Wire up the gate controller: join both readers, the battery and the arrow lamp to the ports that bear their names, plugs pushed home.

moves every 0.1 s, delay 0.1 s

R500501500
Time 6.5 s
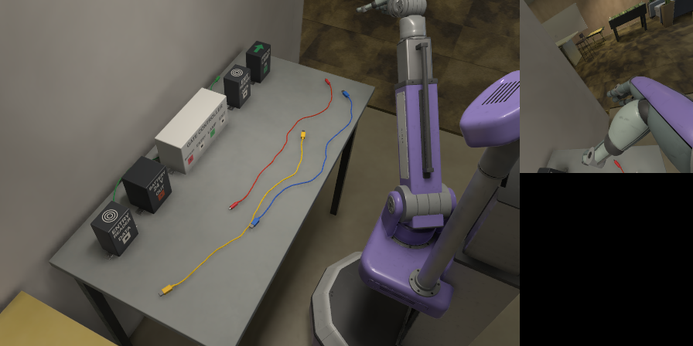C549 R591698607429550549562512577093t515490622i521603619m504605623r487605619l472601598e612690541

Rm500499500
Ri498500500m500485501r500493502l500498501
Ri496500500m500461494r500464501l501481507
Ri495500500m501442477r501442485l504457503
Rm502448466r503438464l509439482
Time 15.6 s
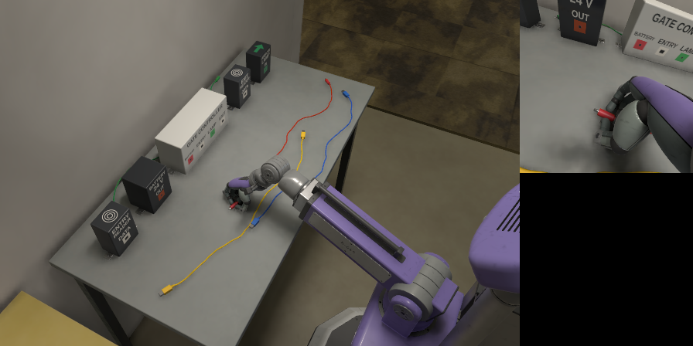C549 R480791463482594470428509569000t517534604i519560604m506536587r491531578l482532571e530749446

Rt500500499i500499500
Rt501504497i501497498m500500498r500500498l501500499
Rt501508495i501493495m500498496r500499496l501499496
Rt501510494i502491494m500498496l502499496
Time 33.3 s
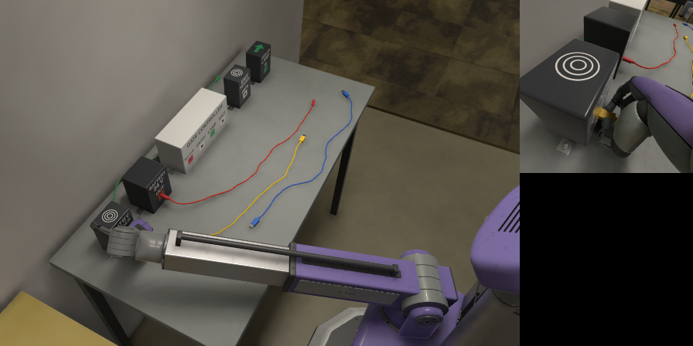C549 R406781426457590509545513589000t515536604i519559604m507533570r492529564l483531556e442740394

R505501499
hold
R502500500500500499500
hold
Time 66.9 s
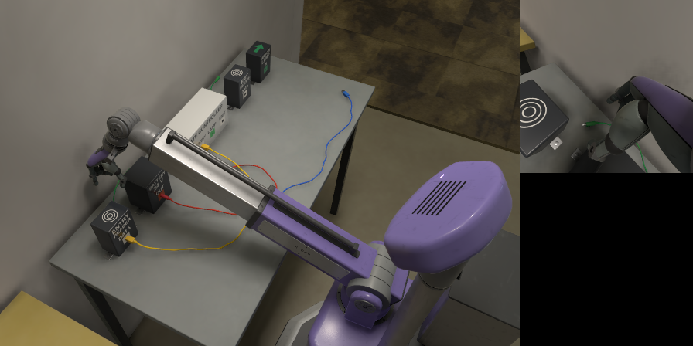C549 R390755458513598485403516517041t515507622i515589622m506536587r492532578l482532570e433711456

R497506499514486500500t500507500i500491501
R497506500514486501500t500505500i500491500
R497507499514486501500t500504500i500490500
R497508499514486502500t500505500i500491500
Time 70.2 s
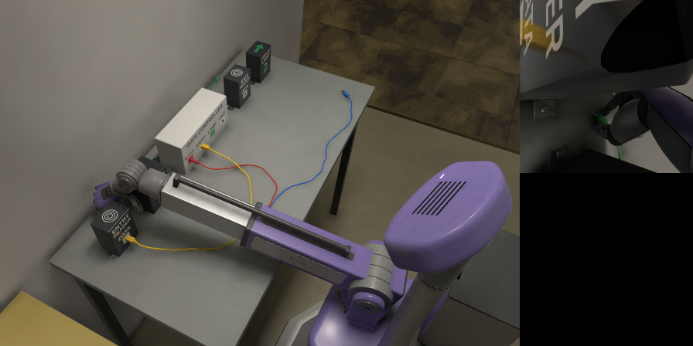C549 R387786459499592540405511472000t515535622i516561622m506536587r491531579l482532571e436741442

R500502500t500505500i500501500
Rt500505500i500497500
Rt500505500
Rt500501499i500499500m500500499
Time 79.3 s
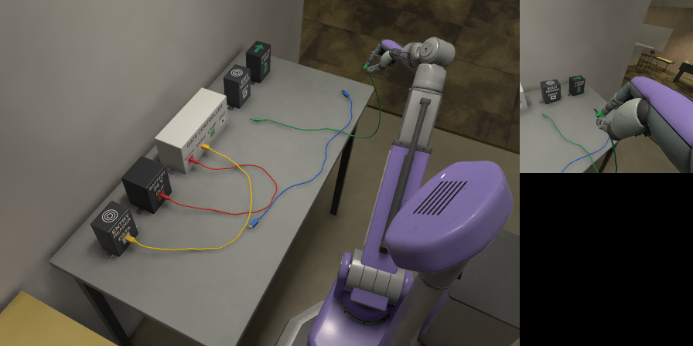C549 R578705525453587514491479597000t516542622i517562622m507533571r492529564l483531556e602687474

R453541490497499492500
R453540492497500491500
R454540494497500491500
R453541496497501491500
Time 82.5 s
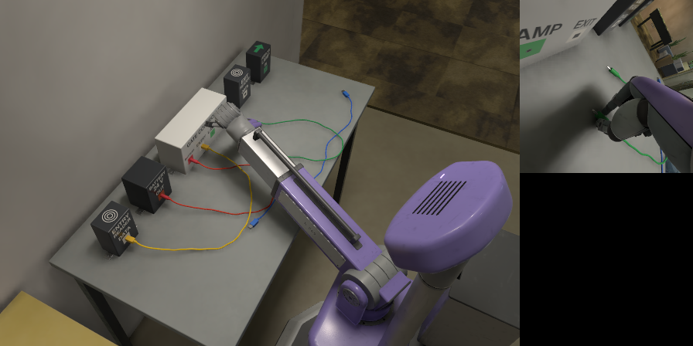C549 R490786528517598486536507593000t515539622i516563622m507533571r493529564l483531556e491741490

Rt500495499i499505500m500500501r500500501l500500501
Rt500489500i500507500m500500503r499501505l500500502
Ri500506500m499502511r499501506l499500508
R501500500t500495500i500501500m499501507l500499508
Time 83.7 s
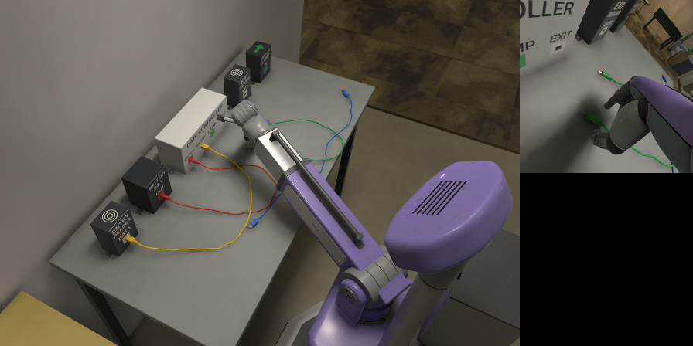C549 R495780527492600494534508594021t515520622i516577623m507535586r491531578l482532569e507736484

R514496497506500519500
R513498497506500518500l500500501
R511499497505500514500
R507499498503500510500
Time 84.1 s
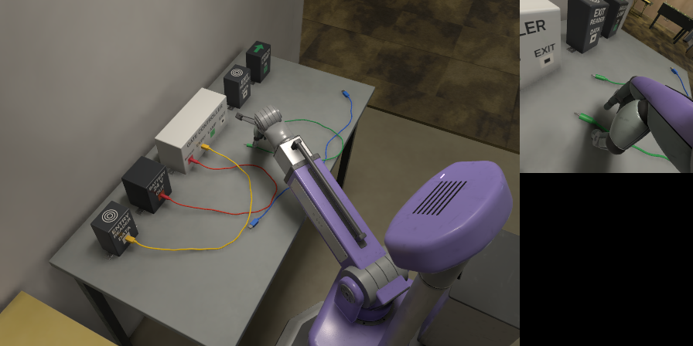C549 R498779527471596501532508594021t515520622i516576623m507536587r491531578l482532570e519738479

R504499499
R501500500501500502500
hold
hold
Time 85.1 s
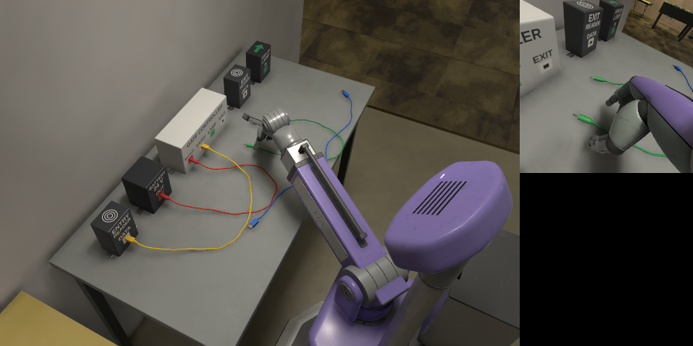C549 R499778526465594504531508595040t515507624i515590622m507536587r491531578l482532570e524739477

Rt500487498i500510497
hold
hold
Ri500499500
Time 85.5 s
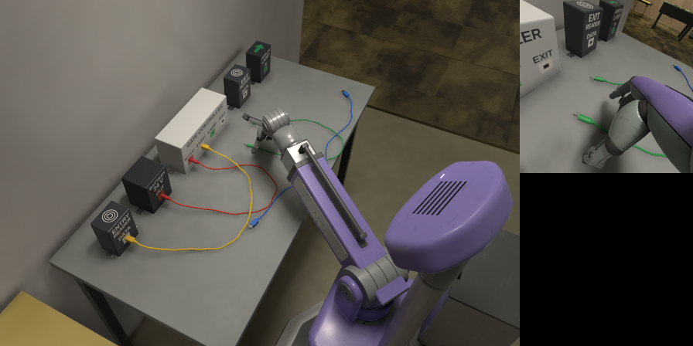C549 R499778526465594504531508595064t515490622i515604618m507536587r491531578l482532570e524739477

R501502500t500504500i500496501
R501502500500499500500t500507500i500493502
R501503500t500510500i500491503
Rt500510499i500490502
R500503499t500510496i500490496
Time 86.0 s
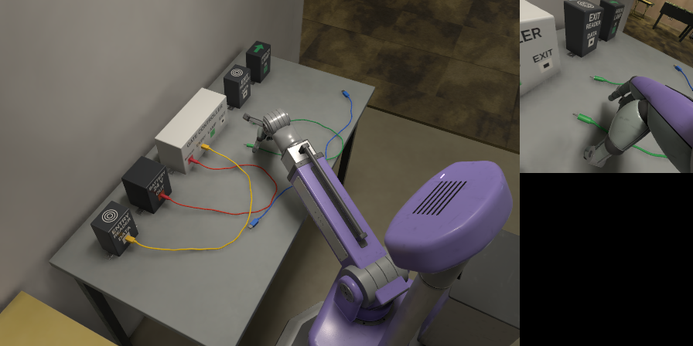C549 R500779526465594503530508595052t515499622i515595621m507536587r491531578l482532570e524739477

R500503499499499500500t500512489i500490490
Rt501510487i501490485
R501503500t501509489i501490488
R501503500t501509493i501490493
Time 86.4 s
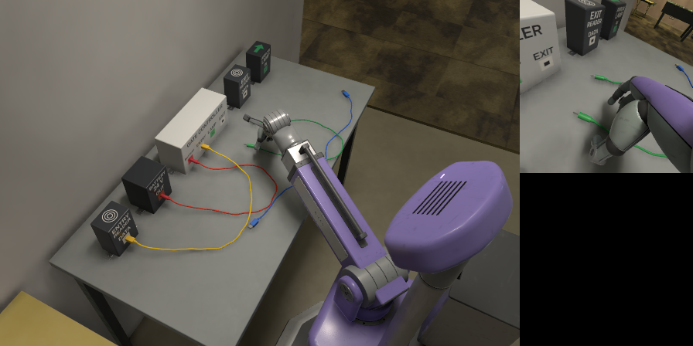C549 R500779526465594502529509595033t515512613i515583612m507536587r491531578l482532570e525740477

R501503500500499500500t501510495i501489497
Rt501510497i501491499
R500503500t501509498
R500503500t500503499i500496500
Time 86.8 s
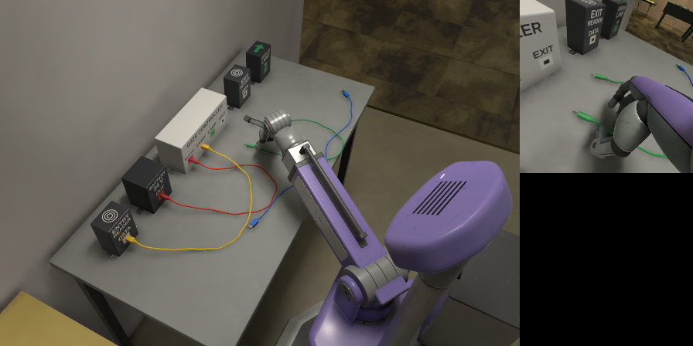C549 R500780526465594502529509595013t517524605i517569605m507536587r491531578l482532570e525740477

R501503500500499500500i500498500
R501502500t500501500
R501503499t500499500
Rt501502499i501496498m500500499r500500499l501500500
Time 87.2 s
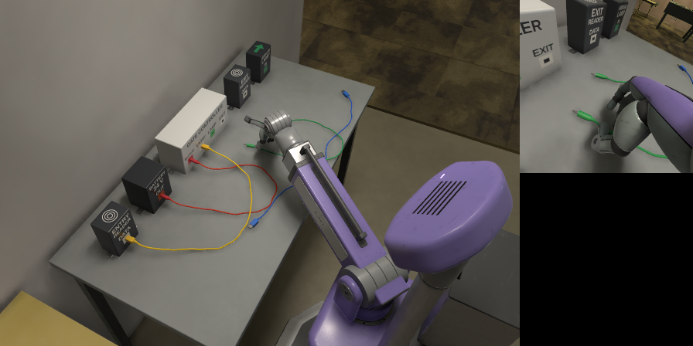C549 R500781526465594501528509596010t517526604i518567605m507536587r491531578l482532570e525741477

R500502500500499500500t500501500i500500499m500501500r500500499l500500501
Rt500502499i500498499m500500499
Rt500501500i500502501m499500500r500499500
Ri500501501r500499500
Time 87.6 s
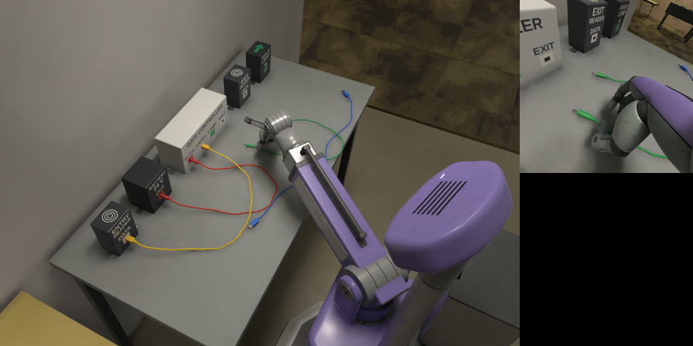C549 R500781526465594501527509596008t517528604i518566604m507536587r491531578l482532570e526741477

Rr500500499
Rr500500499
hold
R498503500
R494506501
R488511503
R483516505
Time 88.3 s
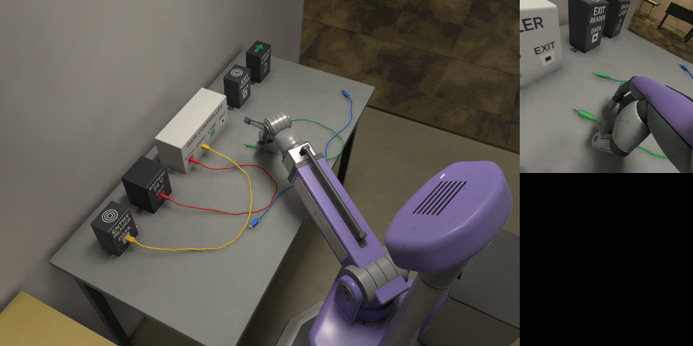C549 R499782526465594501527509596007t518529604i518567605m506536586r491531578l481532570e525742477

R483519505
R487518504
R492516502t500503500i500497499
R496511501t500505500i500495499
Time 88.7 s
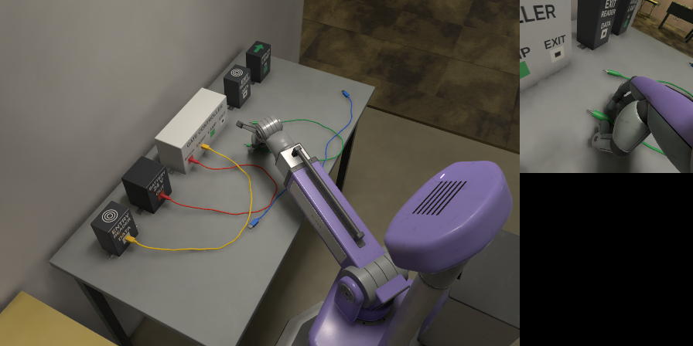C549 R493788528465594501527509596007t518529604i518567605m506536587r491531578l481532570e520747479

R499507501
Ri501496499
Ri501496500
Rt500501500i500496500
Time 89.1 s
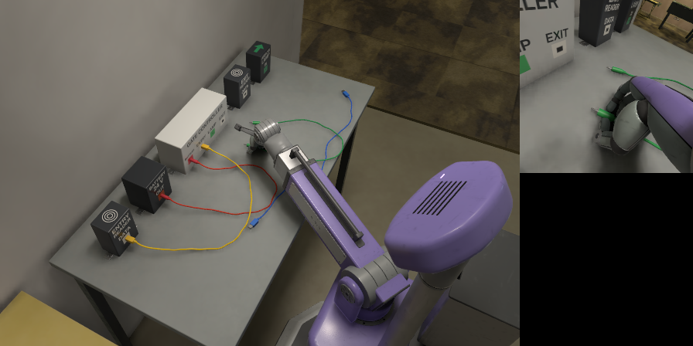C549 R492791529465594501527509596000t518533604i519561604m506536586r491531578l481532570e519749480

Rt500502500i500496500
Rt500503500i500501500
Rt500503498i500497498m500500499r500500499l501500499
Rt501507496i501493496m501499496r500499496l502500497
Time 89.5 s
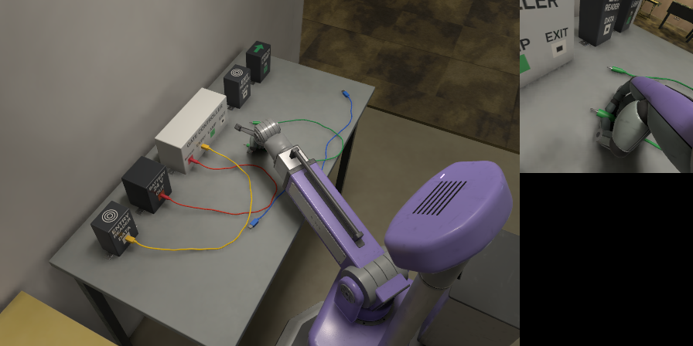C549 R492791529465594501527509596000t517535604i519559603m506536586r491531578l481532570e519749480

Rt501508495i502491495m501498496l502499496
Rt500503498i501495498m501498496r500499496l502499496
Rt500502499i500497499m500498496r500499496l502499496
R500500500t500503498i500496498m500498496r500499496l501500496
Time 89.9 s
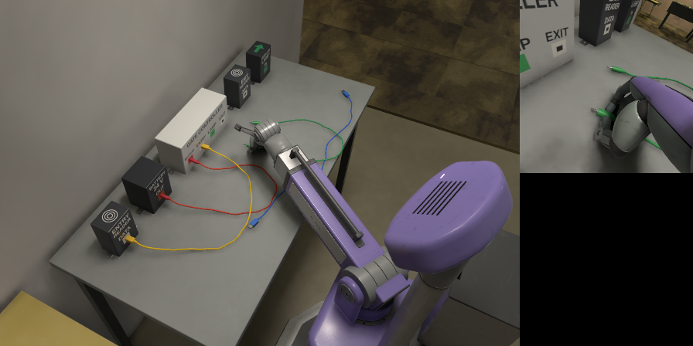C549 R492791529465594501527509596000t518536603i520557603m507534582r491530575l483531566e519749480

R500498500i501494497m500499496r500499496l501499496
R499494500t500504497m500499496r500499496l501500496
R495487499501502500500t500506497i501492496m500499496r500499496l501500497
R488482498501505501500m500499496r500499496
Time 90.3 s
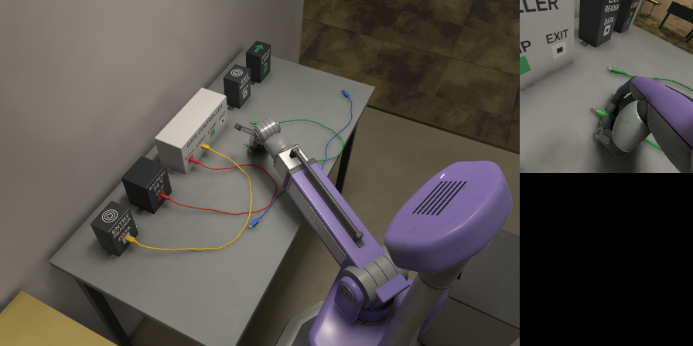C549 R492790529465594501527509596000t518537604i519558604m507533578r492529571l484530561e519748480

R475481498501508502500m500499496r500499496l500500498
R464485498500511502500
R458492500501511502500t501508495i502491495m500500497r500500496l500501499
R460497502501510502500t501510494i502490494l500501499
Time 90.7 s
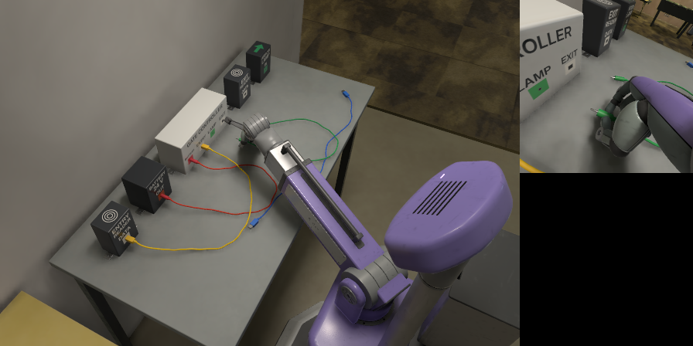C549 R481783528463593506538509592000t517537604i519557604m507531573r492528567l483530558e505742479

R471501503501506502500t501511493i502489493m500501498
R482502504500503501500t502513492i503488492r500501498
R492502502t502514491i502487491m500501499r500501498
R497501501t502510493i501491495m500500499
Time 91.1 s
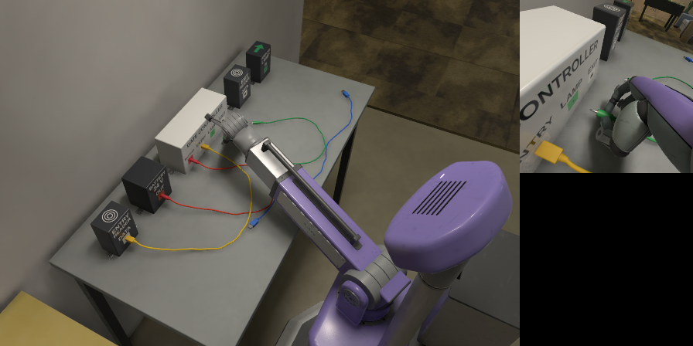C549 R470782529463592510545509589000t517537605i520556603m507532570r492529565l483531556e496742480

Rt501507495i501495497r500500498
hold
Ri497495497
Rt502507495
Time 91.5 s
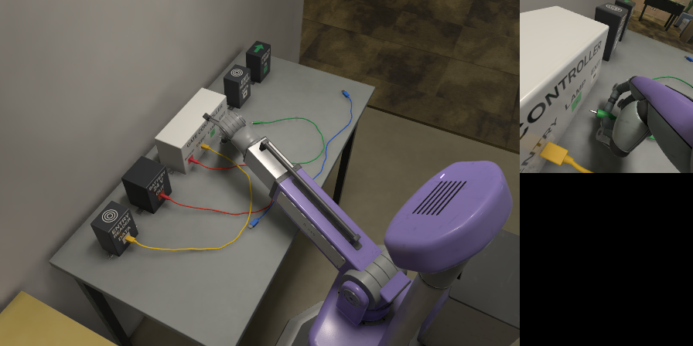C549 R470782529463592510545509589000t517537605i521557603m507532570r492529564l483531556e496742480

hold
hold
R495500503499502498500
R488500507498504496500
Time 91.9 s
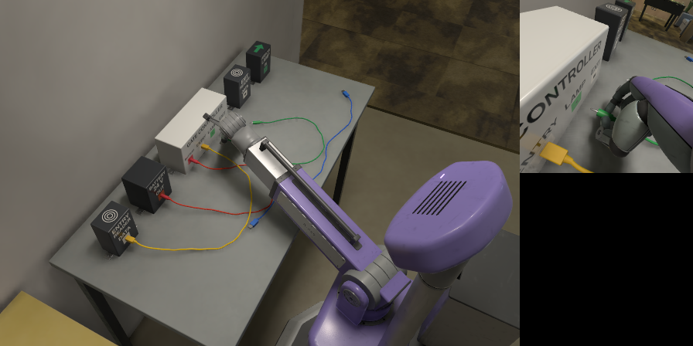C549 R470782529463592510545509589000t518537604i520557603m507532570r492529564l483531556e495742481

R485500508498504495500
R486500507498503497500
R490500506
R492501504
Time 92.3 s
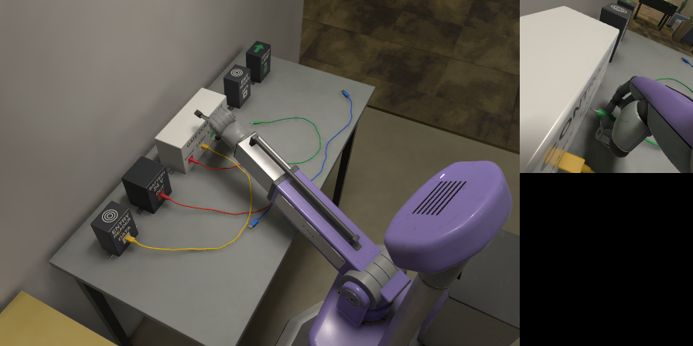C549 R465782532468594509550508586000t518537604i520557603m507532570r492529564l483531556e487740484

R495501502
R497501501t502507495
Rt502509494i501492496
Rt502511492i501490494
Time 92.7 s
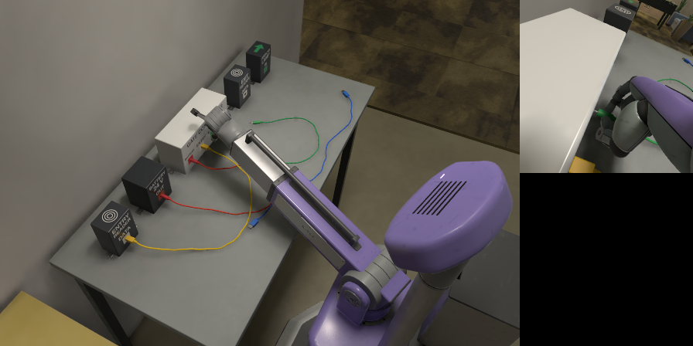C549 R463782533468594509550509586000t517537604i519557603m507532570r492529564l483531556e485740485

Rt502512491i502489493
R499501501t503517488i503485490m500500501l501500501
R497501502t504521484i504482487
R494501503
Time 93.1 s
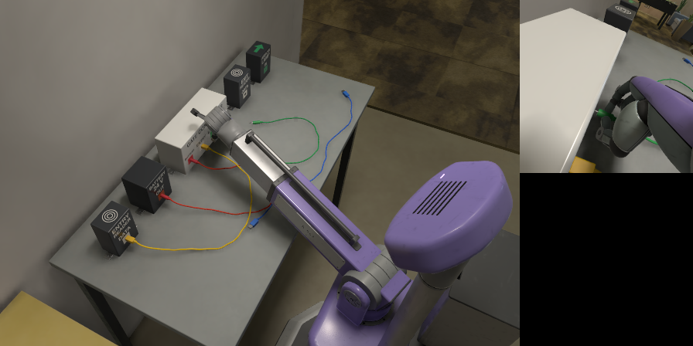C549 R463782533468594509550509586000t517537604i520556603m507532570r492529564l483531556e485740485

R493502503t505522483i504482487
R492502503
R492502504
R492502504
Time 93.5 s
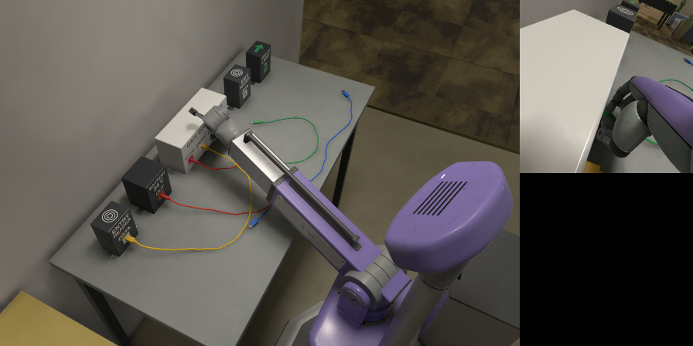C549 R461782534468594509550509586000t516537604i519556603m507532570r492529564l483531556e484740486

Rt505521484i505481485m500500499
hold
hold
R499502500
R504501498
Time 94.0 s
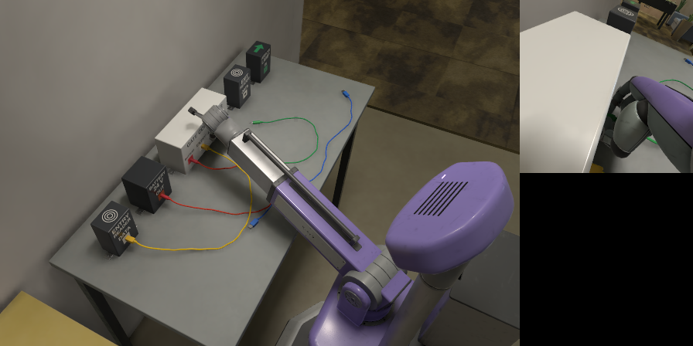C549 R461782534468594509550509586000t515538604i519556603m507532569r492529564l483531556e483740487

R505501498
hold
hold
Rt502517488i503485489
R501500500t500506496i501495497r500500499l500500501
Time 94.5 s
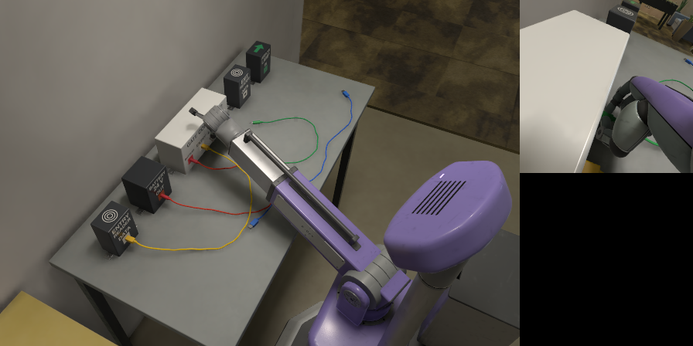C549 R462782534468594509550509586000t517537605i519556603m507532569r492529564l483531556e484740486

Rt500499500i500501500r500500501l499500500
Rr499500500l501500500
Rr500500499l501500500
Rt500499499i500501500r500500499
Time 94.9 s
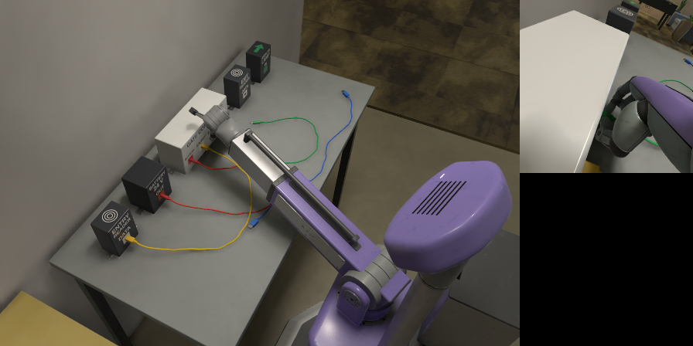C549 R462782534468594509550509586000t517536605i519558603m507532569r492529564l483531556e484740486

Rt500497499i499502500
Rt499493500i498507501m500501505r500500503l500500502
Rt500491501i498511502l500500508
R500501500t500495500i499507501m499502511r499501509l500500506
Rt501499499m500501506r499501506l500501509
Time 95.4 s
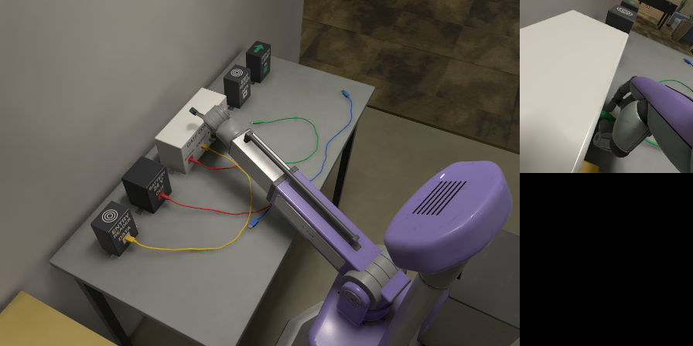C549 R462782534468594509550509586004t517529605i518564604m507533573r492529566l483531558e484740486

R501499499m500500507r499501504l500501505
R502495499i500499500m500501506r500501503
R508490501500498500500r500501503l500501502
R517486504500496500500r500501503l500501502
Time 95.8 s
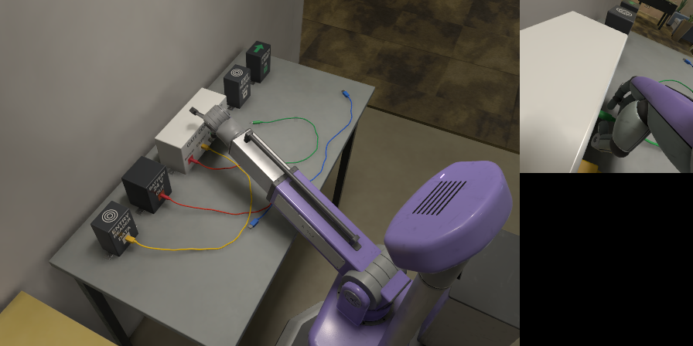C549 R462781534468594509550509586007t518528604i518567605m507534583r492530574l482531566e485738486

R530486511500492500500m500501502r500501503l500501502
R542489518500488500500m500501502l500500504
R550494525501485501500
R553499528501483501500m499501501
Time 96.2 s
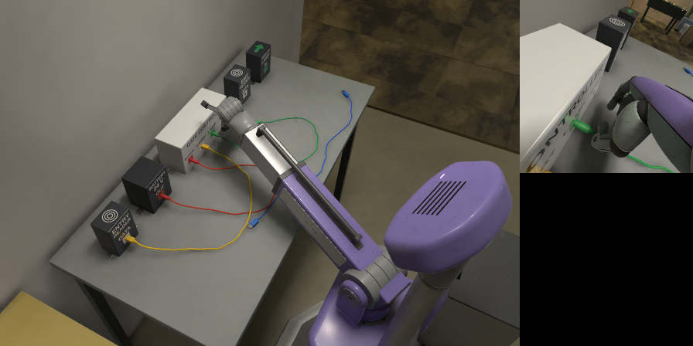C549 R475775539467594505538509592008t518528604i518567605m507535586r492531578l482532569e502735492

R553503530501482501500m499501501
R554506531500482500500
R549509529500483500500
R541512527500484501500
